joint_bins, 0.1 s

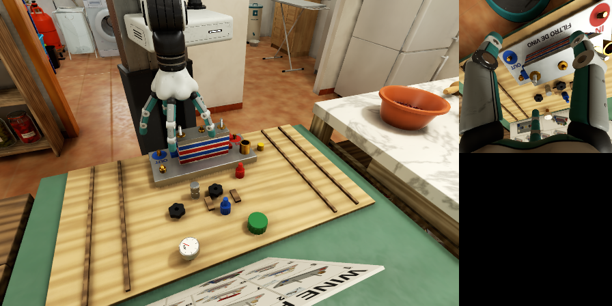R joints 23 24 128 0 27 -21, 429 -157 152, 0 0 -100, 100 -4 0, 158, tips 0 -89 147, 86 -28 147, 52 72 147, -53 73 147, -86 -28 146. Torso joints 754. Base. Camera 914 -370 481, -61 48 -63, 60 80 3

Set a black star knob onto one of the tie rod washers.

128 127 128 128 128 128 251 128 132 128 126 129 128 127 126 128 129 126 128 130 129 128 128 128 128 128
